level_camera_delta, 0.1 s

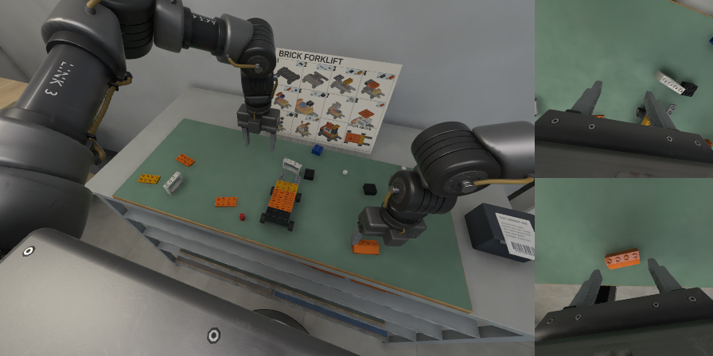R 257 508 208, 0 100 0, 100 0 -6, 77. L -24 463 500, 0 100 -1, 96 0 -27, 70. Base. Head 19 52. Camera 583, 0 78 62, 100 0 0

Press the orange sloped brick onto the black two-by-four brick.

R500500500 L497518515500500500500 B500500500
